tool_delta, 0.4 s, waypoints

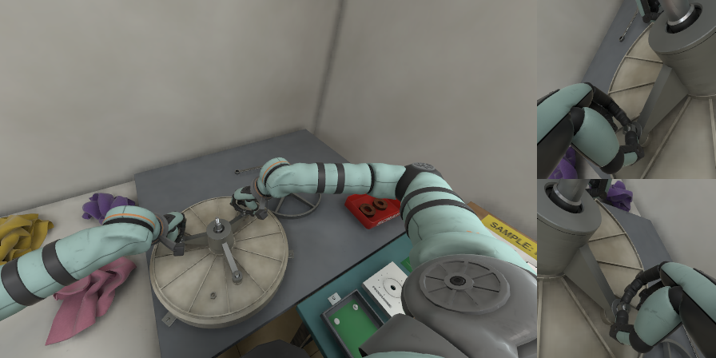R -48 494 385, 1 100 -1, -86 1 51, 2, tips 14 28 90, 18 48 91, 6 36 56. L -209 495 295, -1 100 -1, -5 -1 -100, 2, tips 14 -27 90, 15 -48 92, 6 -37 58. Base. Head -30 38. Camera 562, 3 68 73, 100 -5 0

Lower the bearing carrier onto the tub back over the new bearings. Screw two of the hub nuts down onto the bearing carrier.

R500499499499501605498t500501499i499499500m500500499 L501499499501500604498t500499500i500501499m500500500 B500499500 E499500
